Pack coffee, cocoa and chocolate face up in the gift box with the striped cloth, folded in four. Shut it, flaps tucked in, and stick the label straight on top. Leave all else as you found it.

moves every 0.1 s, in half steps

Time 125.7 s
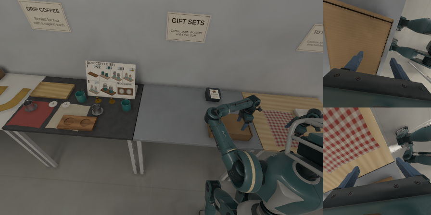C549 R734729401493600503467500406105e789670343 L655729415499599485494485401077e588679394

R500500500 B511512535
B516516549
B518519559
B519519559
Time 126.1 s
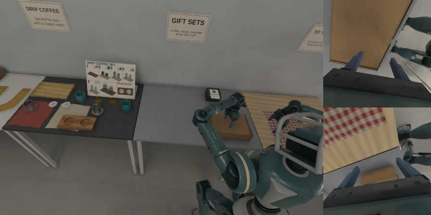C549 R711729418493600501482500402105e776670367 L630730420501599485510485402077e569679389

B517518554
B513514542
R502500499500500500500 B507508526
hold
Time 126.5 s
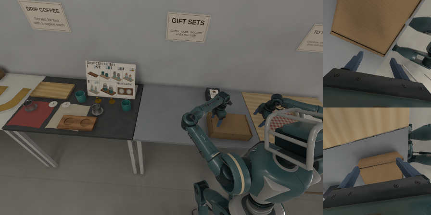C549 R692729428493600500493500400105e760670388 L612730421504599485521485403077e553679383

hold
hold
hold
hold
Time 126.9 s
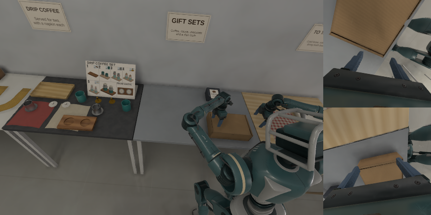C549 R693729428493600500492500400105e760670387 L613730421503599485520485403077e553679383

hold
R507528495500500500485 L476494497
R510556493 L449488493
R505570494 L427484492
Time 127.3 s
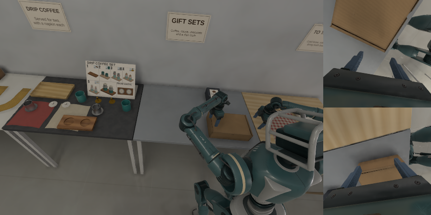C549 R694737427493600500492500400090e761673387 L606728420503599485520485403077e549679380

R498574497 L413482489
R492574498 L406484489
R488570501 L406484489e445494451
R484550501 L407484488e454488454
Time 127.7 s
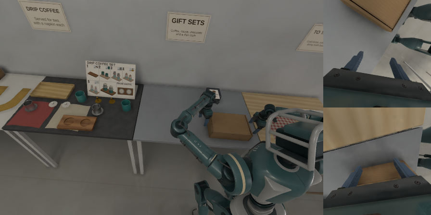C549 R693753427493600500492500400090e760677390 L585724418503599486520485403077e536678370

R475530503e477500523 L413484489
R468512503 L428488491
R461502503 L447490493
R452500504 L473494496
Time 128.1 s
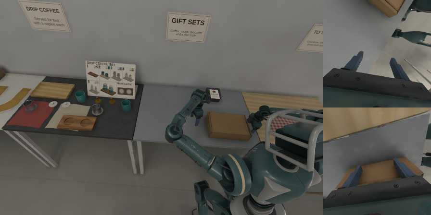C549 R685756427493600500492500400090e754677396 L571722416503599485520485403077e529678362

R443498505 L493498500
R438498506
R437500504
R437500504
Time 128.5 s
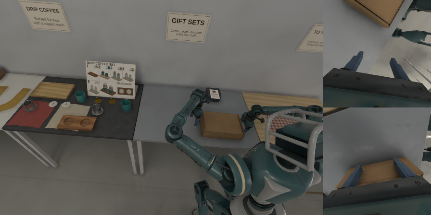C549 R672755428493600500492500400090e744677403 L571721416503599485520485403077e529678362

R439500503
R440500505
R438500506e445496526
R437500504e445494523
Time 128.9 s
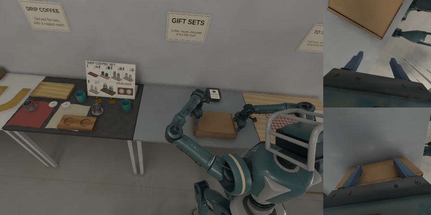C549 R658755430493600501492500400090e732677410 L571721416503599485520485403077e529677362

R440500505
R438500506
R438500506
R440500505
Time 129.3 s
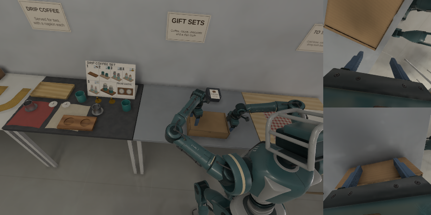C549 R645756431493600500492500400090e719677414 L571722416503599485520485403077e529677362

R437500504
R437500504
R440500505
R440500505
